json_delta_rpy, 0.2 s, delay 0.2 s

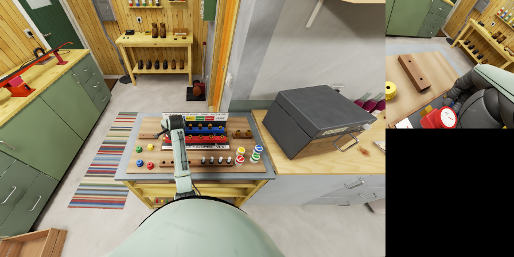R 633 226 992, 4 2 -100, 84 54 4, 36, tips 19 27 148, 30 83 150, 8 82 150, -13 51 67. Base. Head 7 49. Camera 108 10 1680, 65 8 -75, 12 -99 0

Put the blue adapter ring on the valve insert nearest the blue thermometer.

{"arm": {"position": {"x": -15.4, "y": 13.6, "z": 10.9}, "rotation": {"roll": 0.0, "pitch": -0.1, "yaw": -5.4}, "grip": 0.46, "thumb": {"thumb_x": -0.1, "thumb_y": 0.6, "thumb_z": 1.0}, "ring": {"ring_x": 0.0, "ring_y": 0.2, "ring_z": 3.0}}}
